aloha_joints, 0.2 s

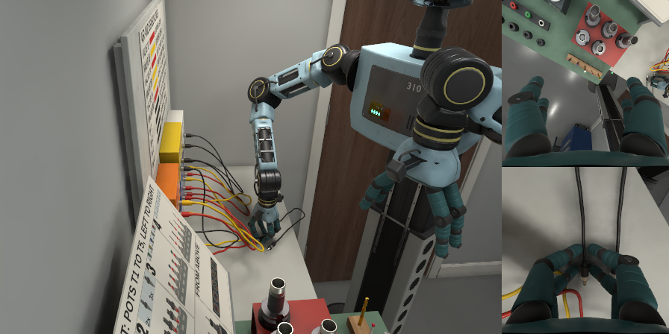R joints 35 58 -93 103 43 -53 -43, 285 -261 815, -2 -1 -100, -27 96 -1, 6, tips 19 -11 131, 19 11 131, -19 13 131, -19 -19 132. L joints 91 53 -65 96 -86 116 -46, 470 271 1305, 0 0 -100, 0 -100 0, 112, tips 19 66 131, 19 -66 131, -19 -66 131, -19 66 131. Torso joints 888. Base. Camera 952 484 1646, -54 -68 -49, -80 60 5
[1.594, 0.929, -1.138, 1.679, -1.502, 2.018, -0.802, 1.00, 0.019, 0.066, 0.131, 0.019, -0.066, 0.131, -0.019, -0.066, 0.131, -0.019, 0.066, 0.131, 0.615, 1.011, -1.627, 1.794, 0.755, -0.934, -0.758, 0.05, 0.019, -0.011, 0.131, 0.019, 0.011, 0.131, -0.019, 0.013, 0.131, -0.019, -0.019, 0.132, 0.888, 0.000, 0.000, 0.000]

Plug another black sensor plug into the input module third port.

[1.596, 0.924, -1.139, 1.672, -1.503, 2.020, -0.803, 1.00, 0.019, 0.066, 0.131, 0.019, -0.066, 0.131, -0.019, -0.066, 0.131, -0.019, 0.066, 0.131, 0.616, 0.991, -1.631, 1.760, 0.783, -0.928, -0.783, 0.00, 0.019, -0.002, 0.127, 0.019, -0.002, 0.125, -0.019, -0.001, 0.126, -0.019, -0.003, 0.126, 0.887, 0.000, 0.000, 0.000]
